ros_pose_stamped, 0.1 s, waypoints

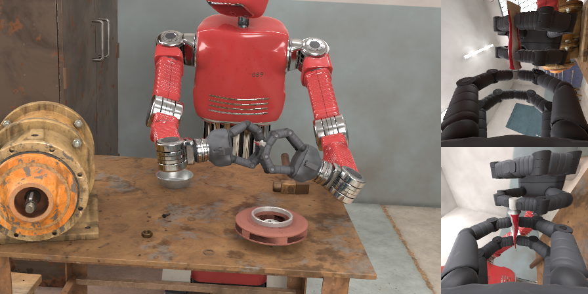R 689 65 186, -29 95 11, 18 16 -97, 4, tips 18 -9 130, 18 11 130, -18 9 131, -18 -7 131. L 756 59 203, 7 -90 43, 29 -39 -87, 5, tips 19 11 129, 18 -10 129, -18 -5 129, -18 6 129. Camera 2022 -14 561, -96 -2 -28, -4 100 5
right_pose: {position: {x: 0.6892, y: 0.0649, z: 0.1858}, orientation: {x: -0.647, y: -0.170, z: 0.026, w: 0.743}}
right_gripper: {position: 0.0040}
right_thumb: {thumb_x: 0.0181, thumb_y: -0.0091, thumb_z: 0.1301}
right_index: {index_x: 0.0184, index_y: 0.0109, index_z: 0.1297}
right_middle: {middle_x: -0.0184, middle_y: 0.0091, middle_z: 0.1307}
right_ring: {ring_x: -0.0184, ring_y: -0.0069, ring_z: 0.1308}
left_pose: {position: {x: 0.7564, y: 0.0588, z: 0.2027}, orientation: {x: 0.049, y: 0.533, z: -0.832, w: 0.145}}
left_gripper: {position: 0.0053}
left_thumb: {thumb_x: 0.0190, thumb_y: 0.0115, thumb_z: 0.1294}
left_index: {index_x: 0.0184, index_y: -0.0098, index_z: 0.1294}
left_middle: {middle_x: -0.0184, middle_y: -0.0050, middle_z: 0.1291}
left_ring: {ring_x: -0.0184, ring_y: 0.0056, ring_z: 0.1289}

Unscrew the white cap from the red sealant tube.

right_pose: {position: {x: 0.6893, y: 0.0653, z: 0.1856}, orientation: {x: -0.653, y: -0.170, z: 0.024, w: 0.738}}
right_gripper: {position: 0.0000}
right_thumb: {thumb_x: 0.0182, thumb_y: 0.0065, thumb_z: 0.1196}
right_index: {index_x: 0.0184, index_y: -0.0132, index_z: 0.1110}
right_middle: {middle_x: -0.0184, middle_y: -0.0199, middle_z: 0.1048}
right_ring: {ring_x: -0.0184, ring_y: 0.0203, ring_z: 0.1085}
left_pose: {position: {x: 0.7569, y: 0.0580, z: 0.2016}, orientation: {x: 0.049, y: 0.535, z: -0.831, w: 0.145}}
left_gripper: {position: 0.0000}
left_thumb: {thumb_x: 0.0179, thumb_y: -0.0059, thumb_z: 0.1177}
left_index: {index_x: 0.0184, index_y: 0.0165, index_z: 0.1096}
left_middle: {middle_x: -0.0184, middle_y: 0.0188, middle_z: 0.1093}
left_ring: {ring_x: -0.0184, ring_y: -0.0172, ring_z: 0.1103}
